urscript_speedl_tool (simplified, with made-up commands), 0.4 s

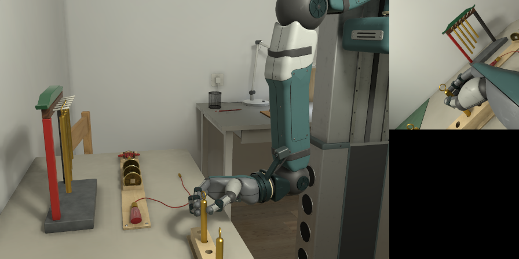R 19 319 659, -44 10 -89, -90 0 44, 10, tips 15 35 125, 21 60 126, 4 60 126. Base. Camera 1217, 0 25 97, 100 0 0

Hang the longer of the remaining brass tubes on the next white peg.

speedl(in_tool([0.000, 0.000, 0.000, 0.00, 0.00, 0.00]), a=5)
rq_move(255)
set_thumb([0.002, 0.015, -0.008])
set_index([0.000, -0.006, -0.003])
set_middle([0.000, 0.001, -0.003])
set_base([0.000, 0.000, 0.000])
